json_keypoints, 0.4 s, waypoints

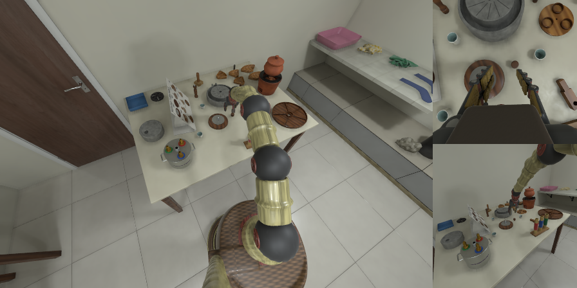R 936 -29 939, 45 -1 -89, -3 -100 0, 58. Camera 52 183 1826, 53 -6 -85, -11 -99 0
{"arm": {"points": [882.6, -27.3, 1046.0, 937.4, 10.4, 938.7, 935.1, -67.9, 938.6]}}

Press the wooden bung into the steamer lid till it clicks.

{"arm": {"points": [923.6, -67.4, 981.4, 981.4, -32.0, 874.9, 976.0, -110.1, 874.8]}}
